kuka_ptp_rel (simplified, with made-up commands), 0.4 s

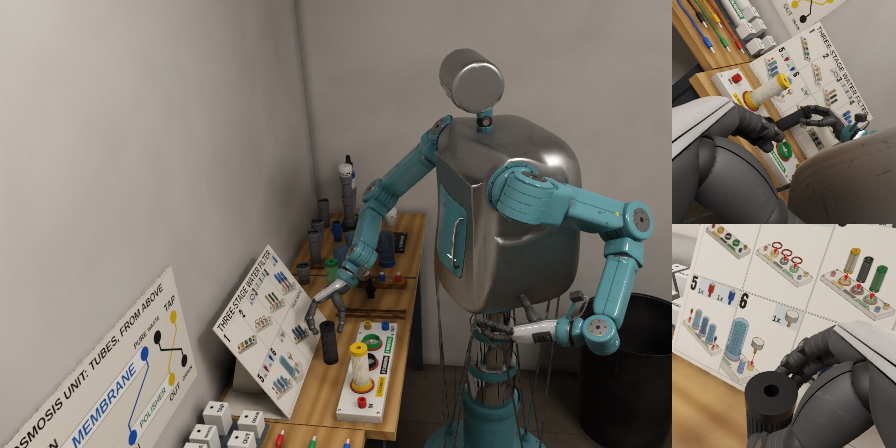R joints 45 28 -82 98 3 -49 112, 467 -4 100, 10 57 -82, 98 -18 0, 50, tips 15 15 124, 24 81 126, 6 80 125. L joints -66 -13 37 121 118 -82 -12, 63 203 218, 24 -97 3, -91 -22 34, 96, tips 15 12 123, 21 -106 124, 4 -106 125. Torso joints 419. Base. Camera 556 1287 1017, -10 -90 -42, -98 15 -9

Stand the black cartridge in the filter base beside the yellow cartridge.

R: PTP_REL {A1 0.40, A2 -0.80, A3 -1.11, A4 -1.40, A5 -0.67, A6 0.60, A7 1.22}
R: GRIP(52.2)
R: SET_thumb({thumb_x 0.0, thumb_y -10.1, thumb_z 0.9})
R: SET_index({index_x 0.5, index_y 4.0, index_z 0.0})
R: SET_middle({middle_x 0.0, middle_y 4.5, middle_z 0.8})
